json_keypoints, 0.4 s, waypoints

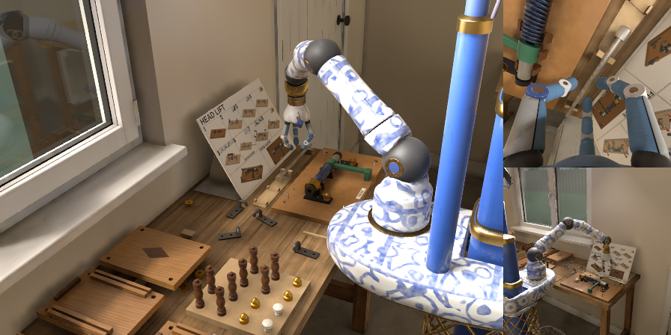R 491 -342 108, 0 0 -100, 100 0 0, 33, tips 0 -25 147, 21 12 146, -20 12 146. Base. Camera -153 1141 893, 43 -77 -47, -88 -46 -5
{"arm": {"points": [491.1, -341.3, 228.1, 464.3, -341.5, 108.2, 517.2, -341.8, 108.0], "thumb": [0.0, -25.3, 146.6], "index": [21.5, 12.3, 146.2], "middle": [-20.1, 11.7, 146.2]}, "base": [0.0, 0.0, 0.000]}

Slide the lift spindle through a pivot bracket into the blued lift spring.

{"arm": {"points": [513.4, -354.0, 187.6, 488.7, -354.7, 67.4, 540.2, -354.9, 67.8], "thumb": [0.0, -23.5, 147.1], "index": [20.5, 12.2, 146.8], "middle": [-21.3, 11.6, 146.7]}, "base": [-0.2, 0.0, 0.000]}
